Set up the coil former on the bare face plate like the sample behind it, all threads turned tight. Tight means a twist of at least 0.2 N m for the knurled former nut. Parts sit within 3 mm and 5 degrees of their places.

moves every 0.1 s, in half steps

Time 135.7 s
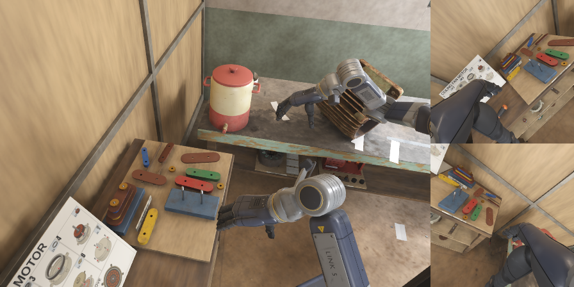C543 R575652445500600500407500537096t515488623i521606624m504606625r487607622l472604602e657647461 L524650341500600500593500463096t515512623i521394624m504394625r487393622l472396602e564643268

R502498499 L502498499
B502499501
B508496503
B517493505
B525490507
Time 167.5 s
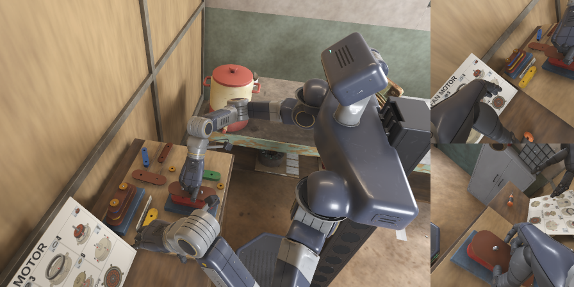C543 R490701403499600503482503402033t516514611i516579610m506545563r490543557l478541551e530674490 L473673338500600500585500448096t515512623i521394624m504394625r487393622l472396602e535678288

R502508500
R502508500
R502496498t500499496i498510502m500499511r500497509l501498508
Rt500494496
Rt500492496i498514503
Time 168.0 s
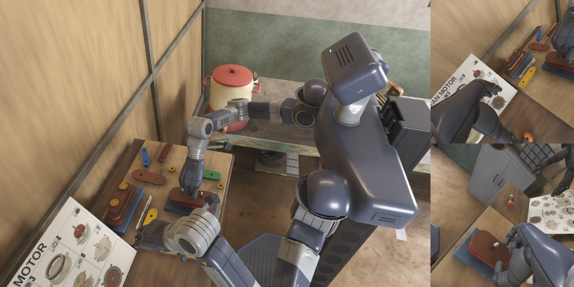C543 R490702403499600503482503402023t516520606i517573608m506543573r490540565l479539558e531675490 L473673338500600500585500448096t515512623i521394624m504394625r487393622l472396602e535678289

Rt500496499m500500503l500500502
R504498501t500499500
Rt500500501
R502502502
R502516500
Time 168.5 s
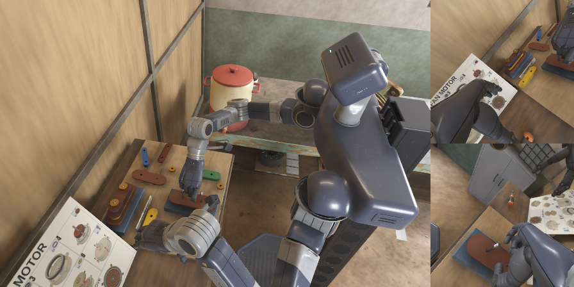C543 R490702403499600503482503402026t516518607i516575607m506543574r490540566l479539559e531675490 L473673338500600500585500448096t515512623i521394624m504394625r487393622l472396602e535678288

R502532500
R502538502
R502538502
R502528502
R502518502
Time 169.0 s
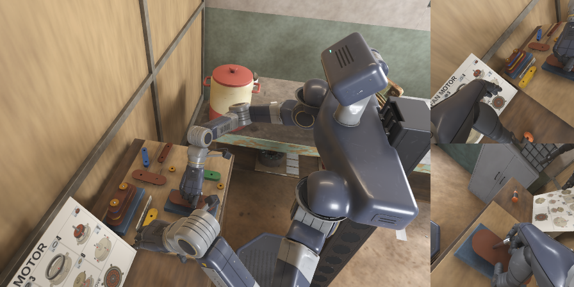C543 R490712403499600503482503402026t516518607i516575607m506543574r490540566l479539559e533680489 L473673338500600500585500448096t515512623i521394624m504394625r487393622l472396602e535678288

R502508502t500500499
hold
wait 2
Rt499493507i499509509
Rt499490511i499510511
Ri499510510
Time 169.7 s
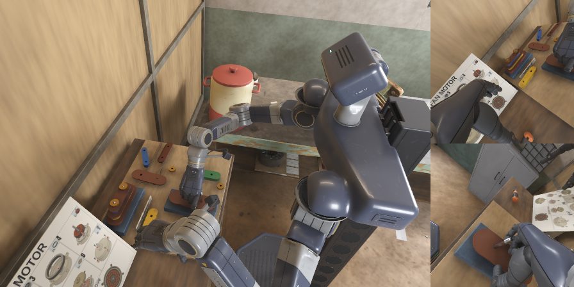C543 R490712403498600503482502402033t516513612i516577613m506543574r490540566l479539559e534680489 L473673338500600500585500448096t515512623i521394624m504394625r487393622l472396602e535677289

Ri499511507
R502512500t499498502i499512505
Rt500499501i499512504
Ri499513503
Ri500503500
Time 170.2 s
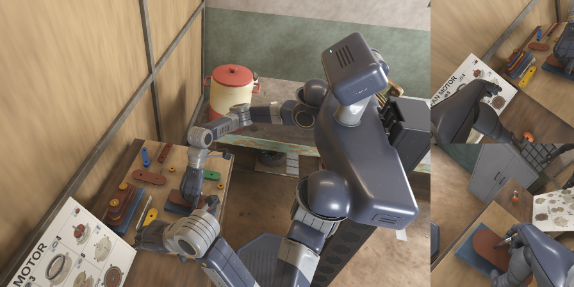C543 R490713403499600503482502402045t515508618i515591621m506543574r490540566l479539559e534681489 L473673338500600500585500448096t515512623i521394624m504394625r487393622l472396602e535678289

R504484501i500496498
R504458503i500494498
R502434502e480462503
R500418502e474452501
R502420500e475456495
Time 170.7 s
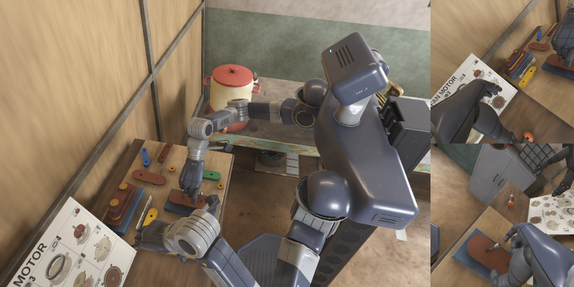C543 R490700403499600503482503402042t515507618i515586619m506543574r490540566l479539559e530674490 L473673338500600500585500448096t515512623i521394624m504394625r487393622l472396602e535678288

R502436500e484466498
R502460502
hold
hold
R502500502
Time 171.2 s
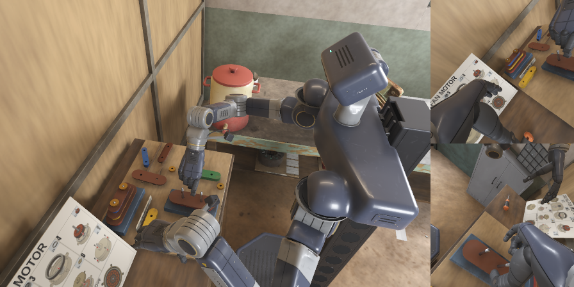C543 R490691403499600503482503402042t515507618i515586619m506543574r490540566l479539559e528668489 L473673338500600500585500448096t515512623i521394624m504394625r487393622l472396602e535678288

hold
Lt505497501i500497499m500499500
Lt534476501i501487494m500492499r500497499
Lt557446489i503478488m500478495r499488496l498496497
Lt553420469i505468477m500465486r497476488l494493495
Lt516412454i504474479m500468484r496473484l491487489
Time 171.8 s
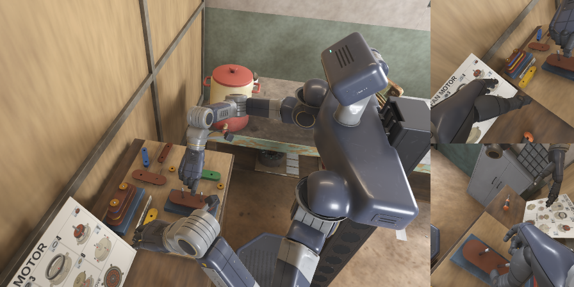C543 R490691403499600503482503402042t515507618i515586619m506543574r490540566l479539559e528668489 L473673338500600500585500448068t579448605i525367608m504365617r486375614l469393601e535678289

Lt485433461i503485486m500480486r497481487l490484486
Lm500490491r498488490l494489489
Lt487490496i499503503m500496496
Lt495505506i493524519m500520513r500506505l499499499
Lt494520512i490556529m500569518r502545519l501520511
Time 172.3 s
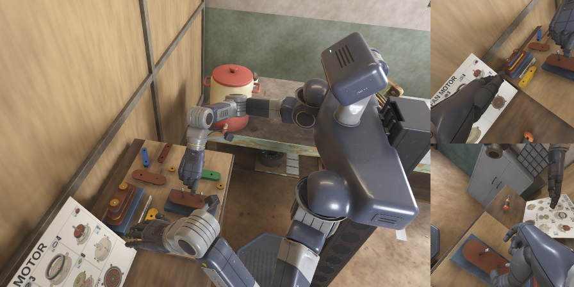C543 R490691403499600503482503402042t515507618i515586619m506543574r490540566l479539559e528668489 L473673338500600500585500448020t558402580i522372612m504362615r483364606l461382591e535678289

Lt485534511i493579521m501599485r505588501l509560509
Lt472543502i498569507m502580458r506587463l515576480
Lt470538494m501537456r505553449l513556459
Lt480524494l509520461
Lt489513497i500504499m501502493
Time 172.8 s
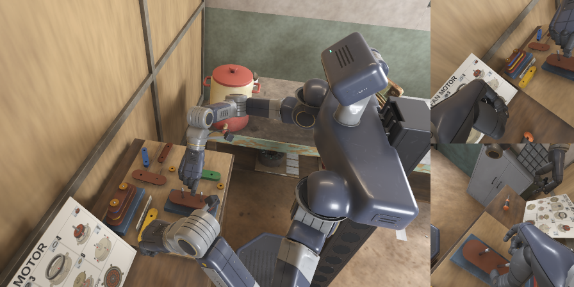C543 R490691403499600503482503402042t515507618i515586619m506543574r490540566l479539559e528668489 L473673338500600500585500448000t524453583i517449625m506456579r490460571l477462563e535678288

Lt497503498i500504499m501500495r500500494l501499494
R503486504 L498502512500498500500t498502499i500502499
R503462510 L488506532500494498500t499501498
R505450524498506500500 L479512555497492496500
R507454541498518500500 L471518572497488496500
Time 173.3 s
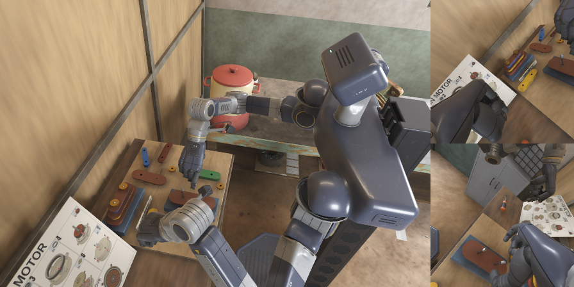C543 R490683406499600503478502402042t515508618i515586619m506543574r490540566l479539559e527666490 L469676346503600499588497452000t522456581i518452624m506456574r490460566l478461560e530677291

R510468557500528500500 L467520583497486496500
R513480569500532500500e539498553 L465520587497486494500
R514488575498534500500e548500556 L465522587497486494500
R514492577500534500500 L463522588497486496500
R514492579500534500500 L463522588497486496500e443480558
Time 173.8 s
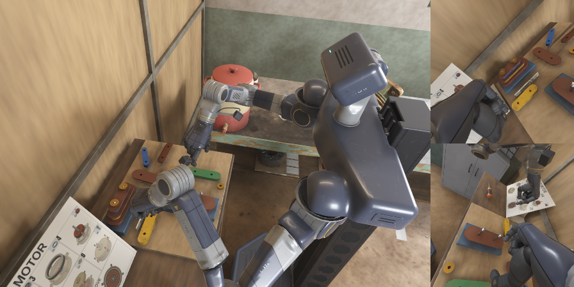C543 R493679426499600502449501414042t515507618i515586619m506543574r490540566l479539559e538665504 L459682370508600498593491465000t522456581i518452624m506456574r490460566l478461560e513673304

R512492579500536500500 L463524586499486496500e448480561
R512492577500536500500 L466536579499484496500e458492562
R514492577500534500500 L473554568497484494500
R514490577498534500500 L482568549497488496500
R514490575498534500500 L491576525500492498500
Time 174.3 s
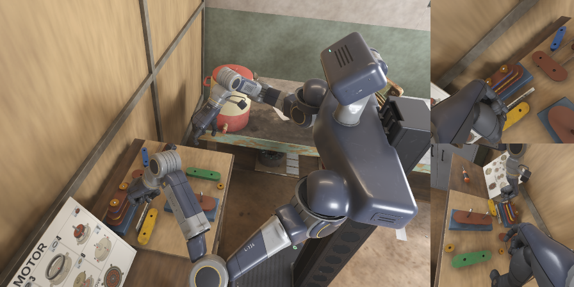C543 R496676448499600501423500437042t515507618i515586619m506543574r490540566l479539559e555668515 L451697388514599497596486478000t522456581i518452624m506456574r490460566l478461560e503672319

R514492575500534500500 L497570508500494498500
R514492573500534500500e553498521 L500554500500494500500
R512492575500534500500e553496519 L502532498
R512492577500534500500e550498516 L502512498500500500500
R512492575500534500500
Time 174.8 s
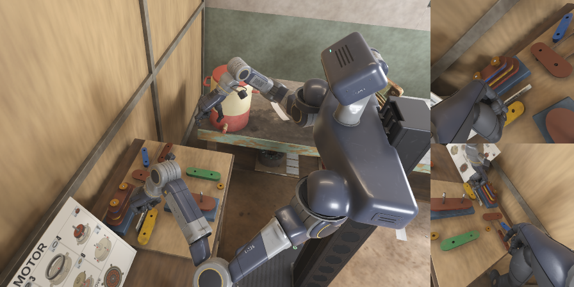C543 R500675469499600500406499466042t515507618i515586619m506543574r490540566l479539559e570669520 L451707389515599497597485481000t522456581i518452624m506456574r490460566l478461560e506679320

R511492569500532500500
R510494557500526500500
R509494541500520500500
R507496525502512500500
R503498510502504500500
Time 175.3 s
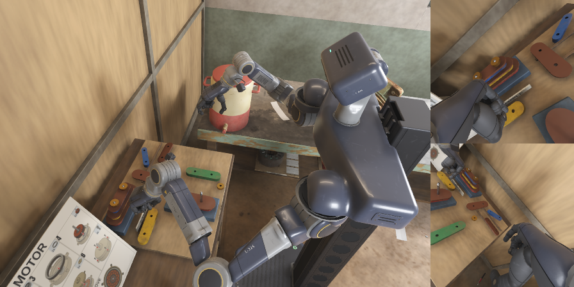C543 R502673482499600500401499484042t515507618i515586619m506543574r490540566l479539559e579669522 L451707389515599497597485481000t522456581i518452624m506456574r490460566l478461560e506679320

hold
hold
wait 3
R501498496 L502498498
hold
hold
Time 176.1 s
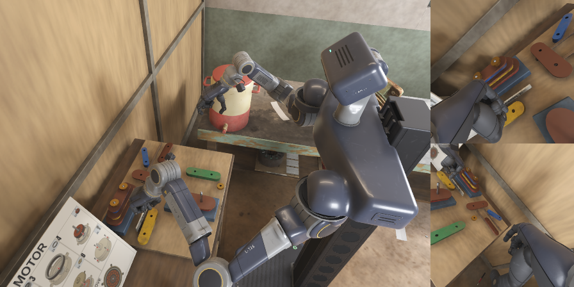C543 R501673481499600500401499484042t515507618i515586619m506543574r490540566l479539559e578669522 L450707389515599497597485481000t522456581i518452624m506456574r490460566l478461560e506678320

R502500498
hold
L502502498
L502520498e505506495
L504538497e512516496
L504538499500498502500e512518498
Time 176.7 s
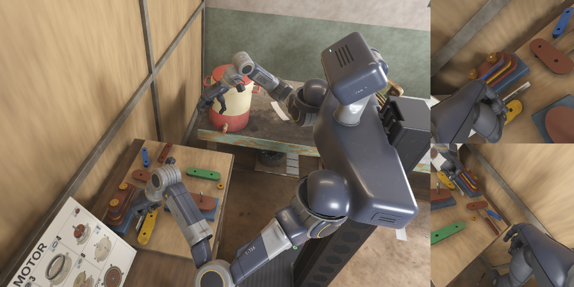C543 R501673481499600500401499484042t515507618i515586619m506543574r490540566l479539559e578669522 L451713389515599497597485481000t522456581i518452624m506456574r490460566l478461560e507680320

L502528500
L502518498
L502516500
L504512499
L508506497
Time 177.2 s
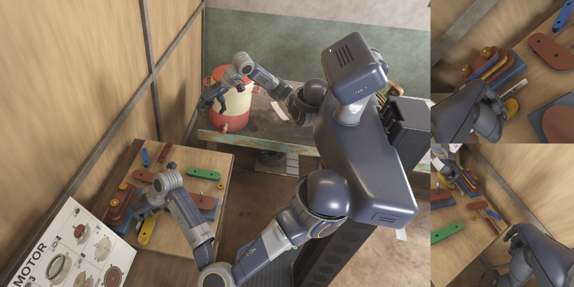C543 R501673481499600500401499484042t515507618i515586619m506543574r490540566l479539559e578669522 L451717389514599497597486481000t522456581i518452624m506456574r490460566l478461560e509683320

L512500496i499497501
L516500496
L520500495
L522500495i499498501
L524502495
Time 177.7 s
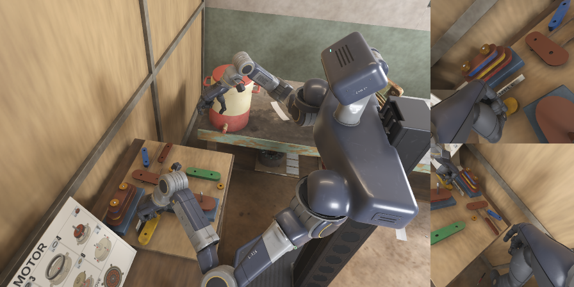C543 R501673481499600500401499484042t515507618i515586619m506543574r490540566l479539559e578669522 L455717388514599497597486481000t522456581i516448626m506456574r490460566l478461560e511685318

L526502495i500501500
L526502495i500504499
L526504495i501505498
L526502495i501506498
L524502495
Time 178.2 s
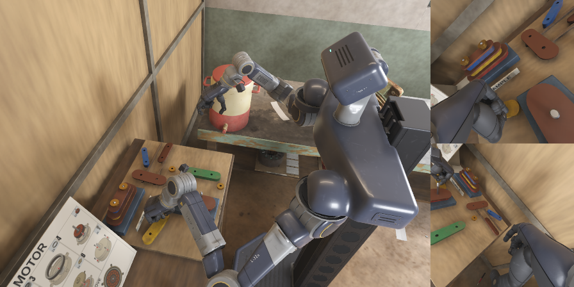C543 R501673481499600500401499484042t515507618i515586619m506543574r490540566l479539559e578669522 L462717387514599497597486481000t522456581i517454624m506456574r490460566l478461560e514687316

L516500496i501504499e503498494
hold
Li500501500
hold
L500496500i499499500
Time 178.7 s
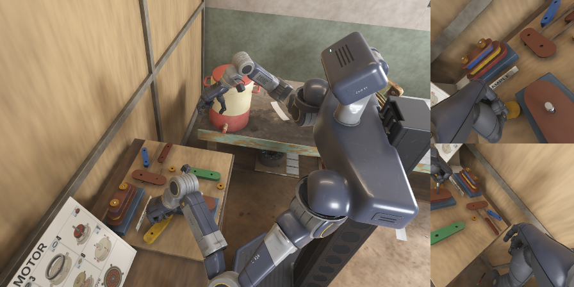C543 R501673481499600500401499484042t515507618i515586619m506543574r490540566l479539559e578669522 L463718386514599497597485481000t521456581i518456623m506456574r490460566l478461560e514687315

L502480500i499497501
L502462498
L499454490503504504500
L496454482503508510500i500499500
L493468475504510514500i500499500
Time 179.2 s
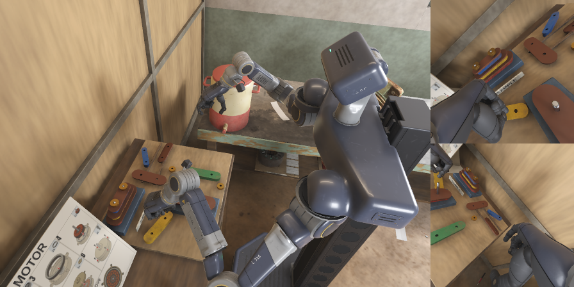C543 R501673481499600500401499484042t515507618i515586619m506543574r490540566l479539559e578669522 L462707384509600498597491477000t522456581i517453624m506456574r490460566l478461560e513684313

L492484473504512516500
L493492477504510514500i500501500e523506473
L496494482501506510500i500502500e515502480
L499496490501502506500i500501500e509502491
Li500499500
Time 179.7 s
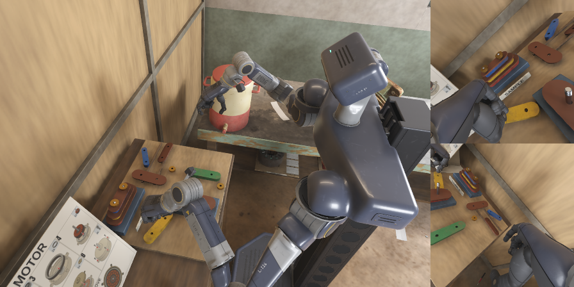C543 R501673481499600500401499484042t515507618i515586619m506543574r490540566l479539559e578669522 L459706380500600500596500471000t521456581i517454624m506456574r490460566l478461560e518685307

hold
hold
Lt499499502i499495502m500500501
Lt499501516i499484504m499500511r500501505l500501501
Lt497517537i500461504m498489532r499498526l501503514
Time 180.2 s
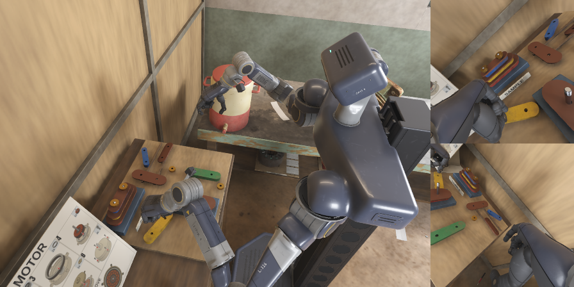C543 R501673481499600500401499484042t515507618i515586619m506543574r490540566l479539559e578669522 L460706380500600500596500471000t521456590i517446626m506457581r490461569l478462561e518685307

Lt495546541i501450501m498459547r498471551l499490538
Lt495550526i503459498m498446538r498443549l494457546
Lt497538507i504477497m500455518r499442528l493437529
Lt499518497i503486496m500477502r499459505l496446504
Lt500508498m500487499r500482498l500476495
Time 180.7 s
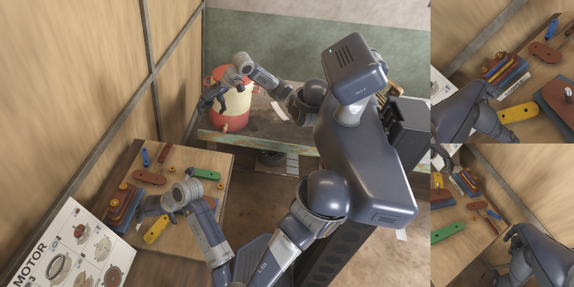C543 R501673481499600500401499484042t515507618i515586619m506543574r490540566l479539559e578669522 L460706380500600500596500471096t515510623i521399626m504400625r488398623l472402605e518685307

Lt500503499r500492498l501492496
hold
Lt500490501i500505500m500510500r500507500l499504503
Lt500484501i500509500m500512500r500512500l500512506
Lt500485501m500512500r500512500l500520505
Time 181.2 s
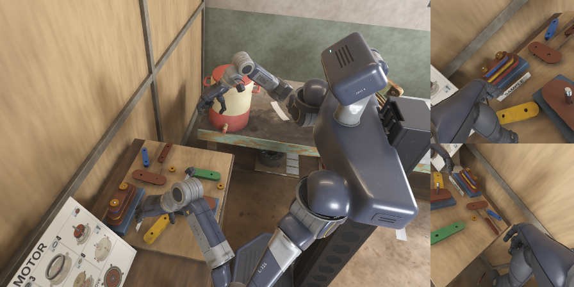C543 R501673481499600500401499484042t515507618i515586619m506543574r490540566l479539559e578669522 L460706380500600500596500471079t515500624i521407627m504404625r488403622l472407608e518685307

Lt500488500i500504498m500512500r500512500l500508503
Lt500488500i500506499m500512500r500512500l500506500
Lt500487500i500510500m500512500r500512500l500504500
Lt500489500i500511500m500512500r500512500l500509500
Lt500497500i500511500m500505500r500505500l500504500
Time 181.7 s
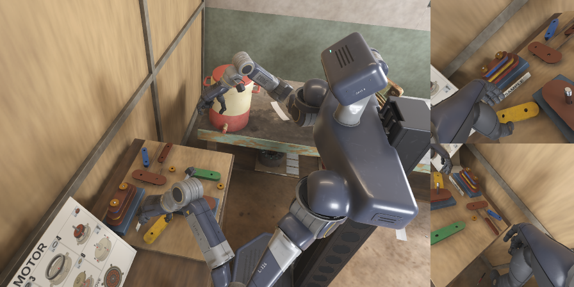C543 R501673481499600500401499484042t515507618i515586619m506543574r490540566l479539559e578669522 L460706380500600500596500471047t515482625i521419626m504422625r488421622l472421609e518685307

Lt500498500i500504500m500505500r500505500l500503500
Lt500499500i500505500r500503500
Lt500494499
Lt500499500l500501500
Lt500494499i500504499m500502499
Lt500502500i500501500m500501500
